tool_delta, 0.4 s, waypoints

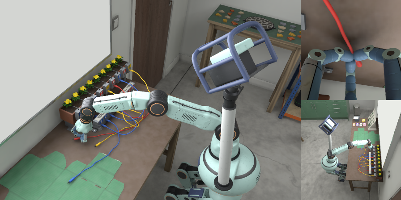R -290 1212 1041, -23 97 3, -56 -11 -82, 0, tips 0 -3 133, 10 8 132, -9 4 131. Base. Camera 1228, 5 65 75, 100 -8 0

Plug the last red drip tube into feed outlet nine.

R497502485500500500502t500514488i482488484m516491486 B500500500
